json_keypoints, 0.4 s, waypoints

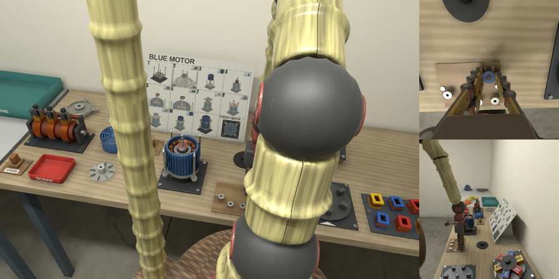R 421 162 837, 0 0 -100, 38 -93 0, 26. Base. Camera -227 -27 1614, 65 37 -66, 52 -85 4
{"arm": {"points": [420.7, 161.8, 956.7, 412.3, 183.3, 836.7, 429.7, 140.3, 836.8]}, "base": [0.0, 0.0, 0.000]}

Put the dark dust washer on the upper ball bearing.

{"arm": {"points": [417.3, 170.7, 1099.0, 410.7, 187.4, 979.0, 424.2, 154.1, 979.0]}}
